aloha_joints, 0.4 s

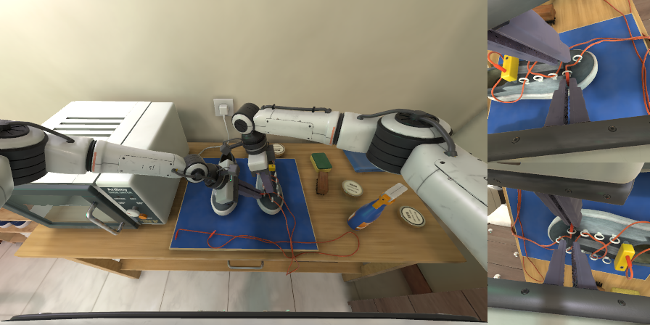R joints 82 7 -98 69 86 -99 -24, 468 -86 119, -16 -30 -94, 99 -7 -15, 11. L joints 83 27 -119 94 -81 16 -38, 464 -47 78, 13 -68 -72, -99 -2 -16, 5. Torso joints 362. Base. Head 0 49. Camera 148 0 608, 66 0 -75, 0 -100 0
[1.447, 0.466, -2.072, 1.640, -1.406, 0.280, -0.655, 0.04, 1.432, 0.123, -1.708, 1.199, 1.502, -1.729, -0.427, 0.09, 0.362, 0.000, 0.000, 0.000, 0.002, 0.850]

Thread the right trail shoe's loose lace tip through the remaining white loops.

[1.540, 0.457, -2.152, 1.670, -1.465, 0.324, -0.545, 0.00, 1.406, 0.287, -1.607, 1.340, 1.535, -1.607, -0.478, 0.14, 0.362, 0.000, 0.000, 0.000, 0.000, 0.849]
